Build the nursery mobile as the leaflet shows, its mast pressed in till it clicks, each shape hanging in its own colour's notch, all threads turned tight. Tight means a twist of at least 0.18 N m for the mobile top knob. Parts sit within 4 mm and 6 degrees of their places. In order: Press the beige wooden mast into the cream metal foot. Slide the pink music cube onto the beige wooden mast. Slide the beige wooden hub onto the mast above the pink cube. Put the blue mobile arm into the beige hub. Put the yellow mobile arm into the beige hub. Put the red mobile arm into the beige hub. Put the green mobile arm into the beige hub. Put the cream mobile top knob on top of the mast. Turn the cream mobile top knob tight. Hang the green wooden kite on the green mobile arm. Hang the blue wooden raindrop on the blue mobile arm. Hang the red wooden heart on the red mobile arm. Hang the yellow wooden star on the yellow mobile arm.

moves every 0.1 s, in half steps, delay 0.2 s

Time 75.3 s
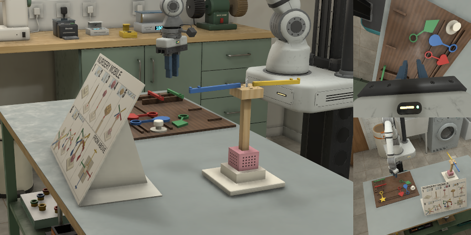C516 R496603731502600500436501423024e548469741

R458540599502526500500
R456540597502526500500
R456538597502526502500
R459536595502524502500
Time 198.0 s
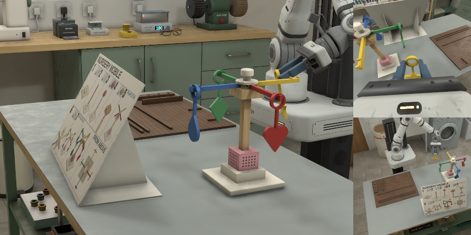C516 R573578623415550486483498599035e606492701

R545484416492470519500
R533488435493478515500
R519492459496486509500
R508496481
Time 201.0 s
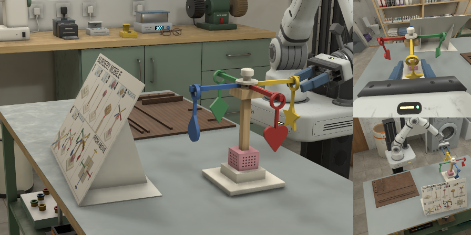C516 R575577597414533460457499591049e608499690

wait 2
R509494506
R522488511500500500531
R541476519
R554460526
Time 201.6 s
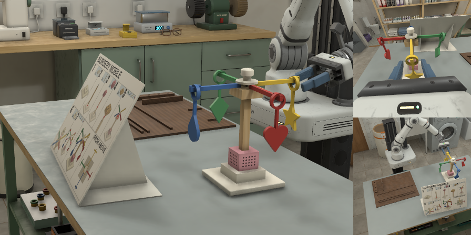C516 R577576598414533460457499590049e609498691

R552438526
R542422522
R533416517
R526420514
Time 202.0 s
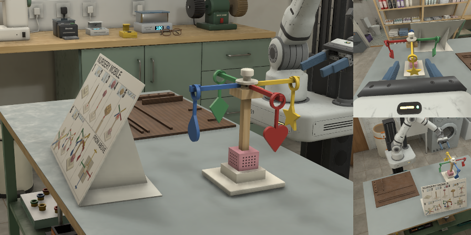C516 R588564603415533460457499590079e612493700

R519442508
R511464505
R506484501
hold
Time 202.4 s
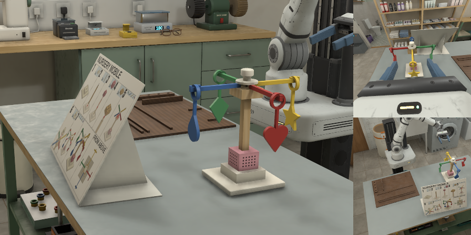C516 R592551605415534460457499591080e611490706

hold
hold
hold
hold
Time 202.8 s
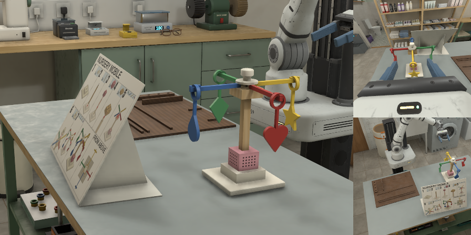C516 R592551605415533460458499591080e611490706

hold
hold
hold
hold
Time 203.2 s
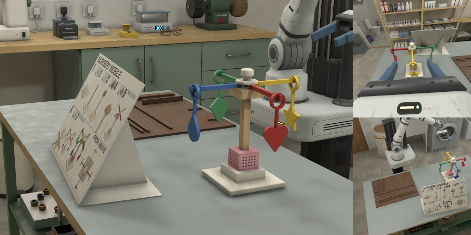C516 R592551605414533460458499591080e611490706

hold
hold
hold
hold
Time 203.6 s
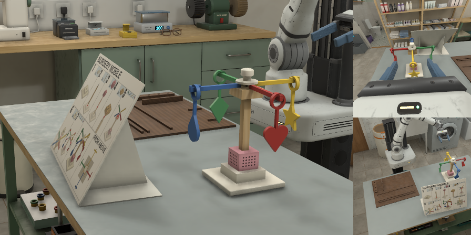C516 R592551605414533460458499591080e611490706

done
